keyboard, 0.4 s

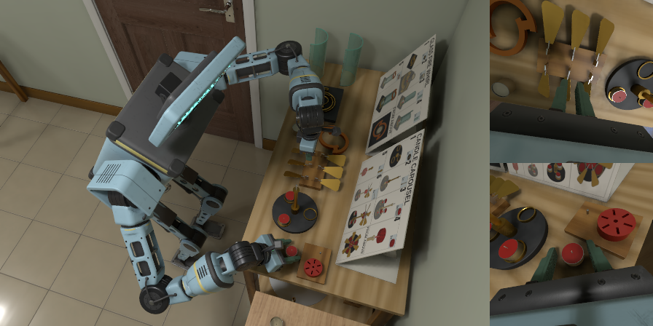R 62 1289 510, 73 61 31, 39 0 -92, 54. L 145 1207 833, 4 100 -2, -31 0 -95, 15. Base. Camera 1311, -6 83 56, 100 7 0

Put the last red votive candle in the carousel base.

R> x19
